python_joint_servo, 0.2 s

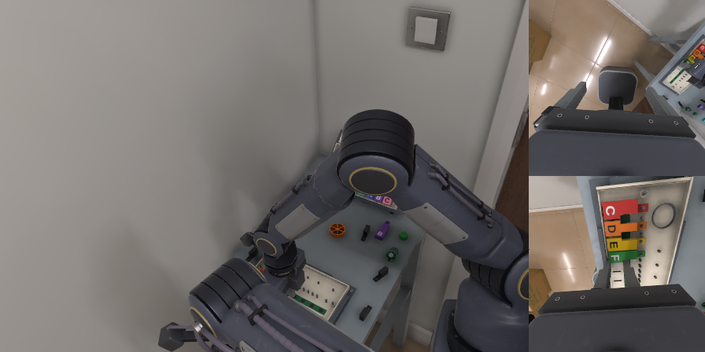R joints -26 47 -44 106 19 35 4, 453 -248 27, 0 0 -100, -45 -89 0, 22. L joints -30 29 3 86 -19 77 38, 444 39 264, 0 0 -100, 0 -100 0, 110. Torso joints 501. Base. Camera 324 285 901, 18 -71 -68, -98 -13 -12
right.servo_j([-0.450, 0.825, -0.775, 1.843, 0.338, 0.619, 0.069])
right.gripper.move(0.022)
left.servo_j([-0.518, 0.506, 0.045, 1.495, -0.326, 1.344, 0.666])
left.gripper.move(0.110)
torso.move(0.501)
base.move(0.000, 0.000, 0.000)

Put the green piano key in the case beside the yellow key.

right.servo_j([-0.449, 0.826, -0.774, 1.843, 0.338, 0.619, 0.069])
right.gripper.move(0.037)
